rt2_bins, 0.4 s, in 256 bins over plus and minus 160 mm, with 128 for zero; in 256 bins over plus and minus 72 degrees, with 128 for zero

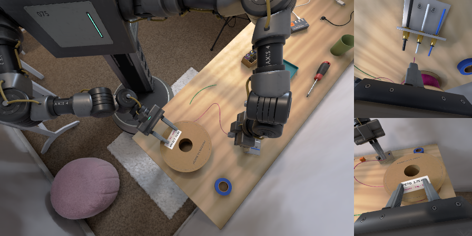R 449 308 80, 49 72 -49, 83 -56 0, 50. L 456 544 69, -6 -24 -97, 97 -23 0, 0. Camera 605 375 717, -33 -6 -94, 2 100 -7

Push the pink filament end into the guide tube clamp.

0 128 128 128 128 128 128 138 130 130 127 128 128 128 254
